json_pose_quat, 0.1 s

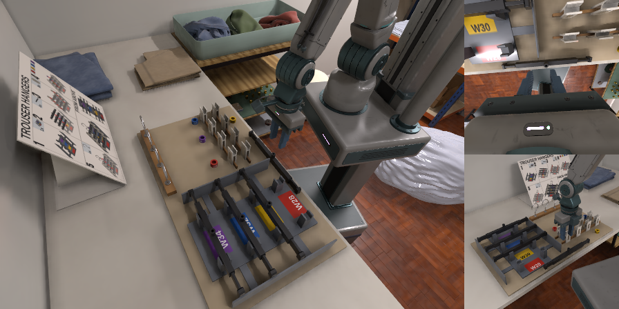R 348 148 129, 0 0 -100, 29 -96 0, 34. Base. Camera 602 630 647, -16 -64 -75, -98 20 4
{"arm": {"position": [0.348, 0.148, 0.129], "rotation": [0.001, -0.989, -0.146, -0.002], "gripper": 0.034}, "base": [0.000, 0.000, 0.000]}

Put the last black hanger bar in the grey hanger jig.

{"arm": {"position": [0.343, 0.134, 0.085], "rotation": [-0.001, -0.989, -0.146, 0.000]}}
